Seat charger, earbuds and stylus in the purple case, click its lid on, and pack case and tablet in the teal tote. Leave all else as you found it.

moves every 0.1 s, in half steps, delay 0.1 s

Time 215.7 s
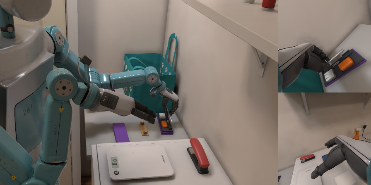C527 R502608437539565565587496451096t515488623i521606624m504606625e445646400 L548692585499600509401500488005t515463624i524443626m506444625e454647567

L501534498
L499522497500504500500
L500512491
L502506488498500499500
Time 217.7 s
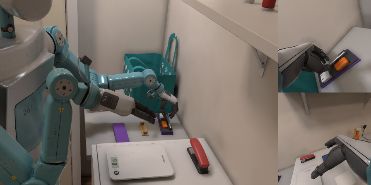C527 R502608437539565565587496451096t515488623i521606624m504606625e445646400 L545690580504600505400504492020t515470625i524436626m506436626e448649567

L416466453504496475500t500518500i500484500m500483500e387548482
L403482448504494475500t500518500i500483500m500482500
L401494447505494478500t500515500i500485500m500485500
L401500444503496481500
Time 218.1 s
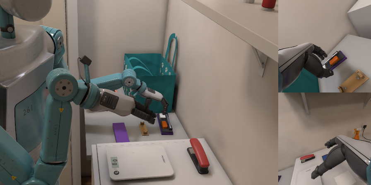C527 R502608437539565565587496452096t515488623i521606624m504606625e445646400 L526685570521597509403522489061t515491625i524415626m506414626e422658561

L400500446500496487500
L401500447497494496500e395498459
L406500447496494503500e405480487
L409508449495496504500e411470500
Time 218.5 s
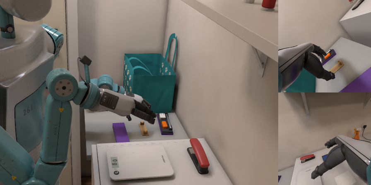C527 R502608437539565565587496451096t515488623i521606624m504606625e445646400 L506684558526596510405527485070t515496625i524411626m506411626e399658553

L416514453494496506500e420466505
L437516461494496506500e440470506
L456516472e459474508
L478512486e478486506
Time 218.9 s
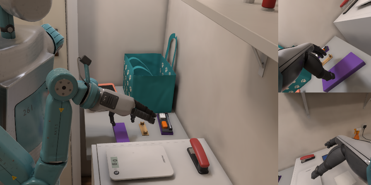C527 R502608437539565565587496451096t515488623i521606624m504606625e445646400 L491687550523597507405524482070t515496625i524411626m506411626e385652554

L493504496499500502500e494496503
L500500500e501500503
Le501500503
hold
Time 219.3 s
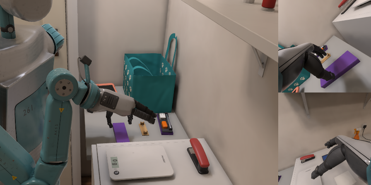C527 R502608437539565565587496451096t515488623i521606624m504606625e445646400 L490688549523597507405523482070t515496625i524411626m506411626e384651555

hold
L503516499496500507500
L506534501495500513500
L508548502494500515500
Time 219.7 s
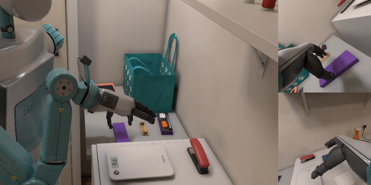C527 R502608437539565565587496451096t515488623i521606624m504606625e445646400 L491692549518598505404518481070t515496625i524411626m506411626e387652556

L508554502494500515500
L504546500497500510500
L503532499498500504500
L500516500
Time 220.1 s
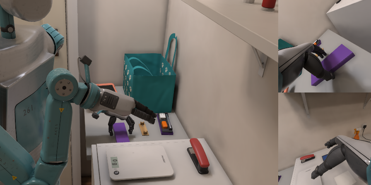C527 R502608437539565565587496451096t515488623i521606624m504606625e445646400 L491701549511599502402511481070t515496625i524411626m506411626e391654556

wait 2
L500500500
Lt501499500i500501500m500503500
Lt501497500i500503500m500505500
hold
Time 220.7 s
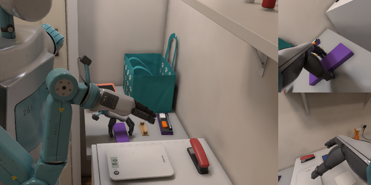C527 R502608437539565565587496451096t515488623i521606624m504606625e445646400 L491702549511599502402511481067t515495625i524412626m506413626e391654556

Lt500497500i500503500m500505500
Lt500497500i500503500m500505500
Lt500497500i500503500m500505500
Lt500497500i500503500m500506500
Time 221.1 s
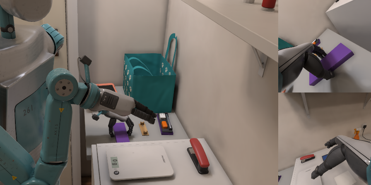C527 R502608437539565565587496451096t515488623i521606624m504606625e445646400 L491702549511599502402511481059t515491625i524416626m506419626e391654556

Lt500497500i500504500m500506500
Lt500501500m500501500
Li500504499m500500499
Li500505499
Li500505500
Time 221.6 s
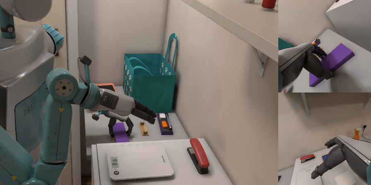C527 R502608437539565565587496451096t515488623i521606624m504606625e445646400 L491702549511599502402511481056t515492625i524421625m506421626e391654556

Li500505500
Lt500490499i500503500m500504499
Lt501479498i499507499m500509498
Lt502470495i499512498m500513497
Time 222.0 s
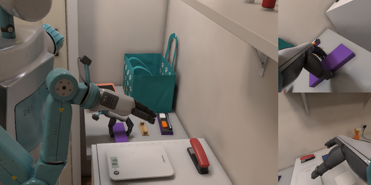C527 R502608437539565565587496451096t515488623i521606624m504606625e445646400 L491702549511599502402511481053t515490625i524423625m506423625e391654556

L500498500t502473496
L500490500t502471494i498516497m499515496
L504478502t502471495
L512460507501502498500
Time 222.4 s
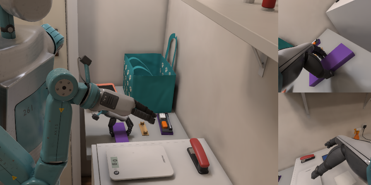C527 R502608437539565565587496451096t515488623i521606624m504606625e445646400 L491700549511599502402511481050t515489624i524424625m506423625e391654557

L523446512503502495500
L542440523507504492500
L563442534507504490500
L580460545506504489500
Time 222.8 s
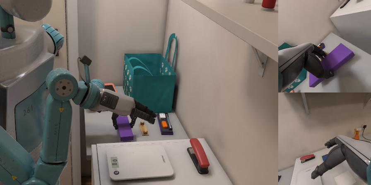C527 R502608437539565565587496451096t515488623i521606624m504606625e445646400 L499689553515599505403516483050t515489625i523424625m506424625e399654563

L589482550505504491500
L592494552504506497500
L597498552500506504500
L599498553497506514500
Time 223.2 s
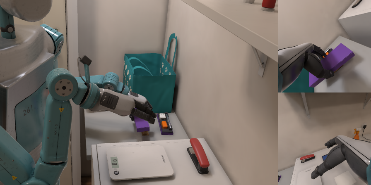C527 R502608437539565565587496451096t515488623i521606624m504606625e445646400 L518685564519598507403519488050t515489625i523424625m506424625e418652572

L599500553495506522500
L593504550492504527500
L585510548492504527500
L566514538495504522500
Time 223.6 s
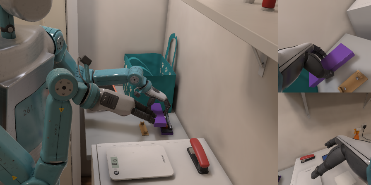C527 R502608437539565565587496451096t515488623i521606624m504606625e445646400 L538686575501600502400501491050t515489625i523424625m506424625e445643577

L545514526497502514500
L523510512498502508500
hold
hold
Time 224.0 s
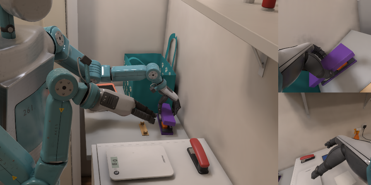C527 R502608437539565565587496451096t515488623i521606624m504606625e445646400 L546688580491600499401491493050t515489625i523424625m506424625e455640575

hold
L503520499t501471494i499515497
L504538500497502501500
L504536500
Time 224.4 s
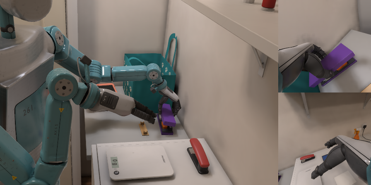C527 R502608437539565565587496451096t515488623i521606624m504606625e445646400 L546691580491600499401491493050t515489625i523424625m506424625e455640574

L500522500
L492510498
L488502498
L492502498504500500500
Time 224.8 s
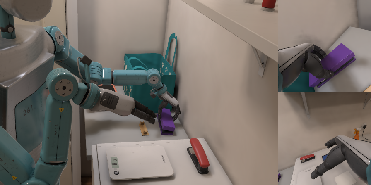C527 R502608437539565565587496451096t515488623i521606624m504606625e445646400 L546695579491600498401491494050t515489624i524424625m506424625e454641573

L498504499509500500500
L501504503507500499500
L500504509502500496500
L497506510496500495500
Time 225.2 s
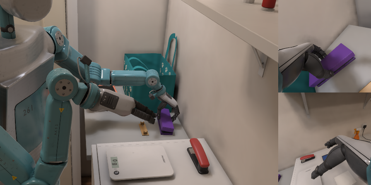C527 R502608437539565565587496451096t515488623i521606624m504606625e445646400 L545696580491600503401492494050t515489624i524424625m506424625e453642574

L496508507492500493500
L494506503495500493500
L491504500499500490500
L492504498501500482500
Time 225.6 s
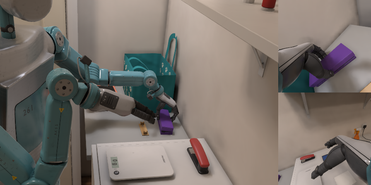C527 R502608437539565565587496451096t515488623i521606624m504606625e445646400 L544697581497600499400497494050t515489624i524424625m506424625e450643574

L491504500502500476500
L494506499501500482500
hold
hold
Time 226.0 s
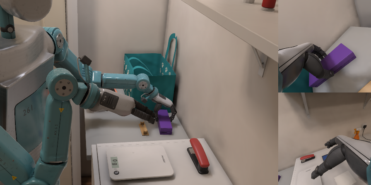C527 R502608437539565565587496451096t515488623i521606624m504606625e445646400 L543699581510600499401510494050t515489624i524424625m506424625e443646575

L500500500
hold
hold
hold
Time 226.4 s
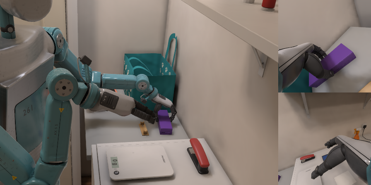C527 R502608437539565565587496451096t515488623i521606624m504606625e445646400 L543699581510600499401510494050t515489624i524424625m506424625e443646575

L500508500
L500514500
L498520499
L498524499
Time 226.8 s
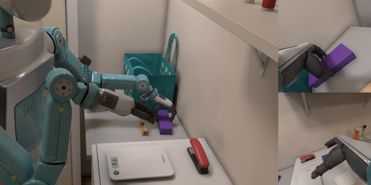C527 R502607437539565565587496451096t515488623i521606624m504606625e445646400 L544699581510599499401510494050t515490624i523424625m506424624e444646574

L498528499
L498530499
L496532500
hold
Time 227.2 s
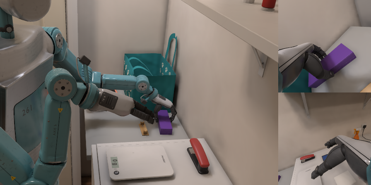C527 R501608437539565565587496451096t515488623i521606624m504606625e445646400 L544699581511599499401511494050t515491624i523426625m506426624e444646574

hold
L496516500
L496500500
L497474501
L498442504
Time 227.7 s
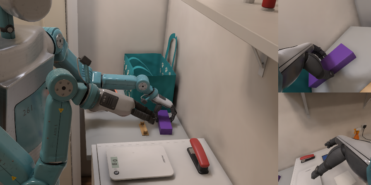C527 R502608437539565565587496451096t515488623i521606624m504606625e445647400 L543699581509600499401509494050t515490624i523425625m506425624e443646575

L500410509500498496500
L496398512
L497392514501498498500
L497392514501498498500
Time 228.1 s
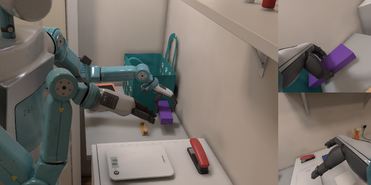C527 R502608437539565565587496451096t515488623i521606624m504606625e445646400 L543680583511599500401511493050t515490624i523425625m506425624e442640582

L498394512499498497500
L498394512499498497500
L497392514501498498500
L497394514501498498500
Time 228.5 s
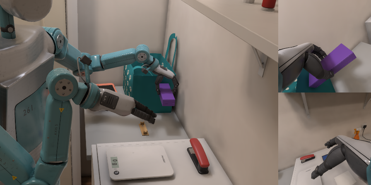C527 R502608437539565565587496451096t515488623i521606624m504606625e445646400 L542657586513599500401513491050t515490624i523425625m506425624e444632587

L498398512499496497500
L498406512
L499426511501498498500
L499448506
